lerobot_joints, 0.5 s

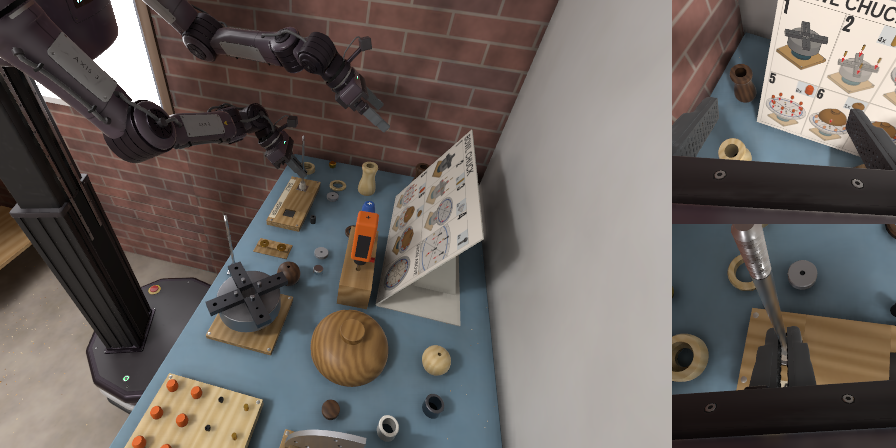R joints 30 -5 -79 58 26 -63 61, 527 92 75, 64 -8 -77, -13 -99 0, 5. L joints 40 9 -46 77 -2 -59 45, 714 18 297, 77 -7 -63, -8 -100 0, 110. Torso joints 945. Base. Camera 484 -788 680, 13 73 -67, 99 -11 8
{"right_j1.pos": 29.9, "right_j2.pos": -4.7, "right_j3.pos": -78.5, "right_j4.pos": 57.6, "right_j5.pos": 26.1, "right_j6.pos": -62.5, "right_j7.pos": 61.4, "right_grip.pos": 5, "left_j1.pos": 39.9, "left_j2.pos": 9.4, "left_j3.pos": -45.7, "left_j4.pos": 76.6, "left_j5.pos": -1.9, "left_j6.pos": -59.3, "left_j7.pos": 45.0, "left_grip.pos": 100, "t1.pos": 945.5, "forward.pos": 0.0, "left.pos": 0.0, "turn_left.pos": 0.0}

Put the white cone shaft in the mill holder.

{"right_j1.pos": 29.7, "right_j2.pos": -4.5, "right_j3.pos": -78.9, "right_j4.pos": 57.6, "right_j5.pos": 26.5, "right_j6.pos": -61.8, "right_j7.pos": 61.8, "right_grip.pos": 29, "left_j1.pos": 39.9, "left_j2.pos": 9.4, "left_j3.pos": -45.6, "left_j4.pos": 76.6, "left_j5.pos": -2.0, "left_j6.pos": -59.3, "left_j7.pos": 45.0, "left_grip.pos": 100, "t1.pos": 945.5, "forward.pos": 0.0, "left.pos": 0.2, "turn_left.pos": 0.0}
